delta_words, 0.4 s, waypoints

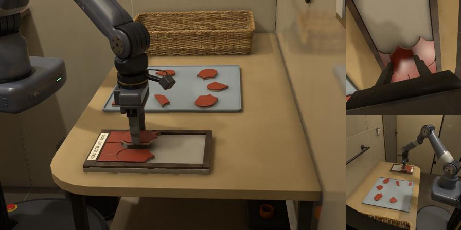R -105 507 1006, 0 100 1, -11 1 -99, 55. Base. Camera 1355, -2 42 91, 100 5 0

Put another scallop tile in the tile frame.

R away 2 tipaway 0 close 10
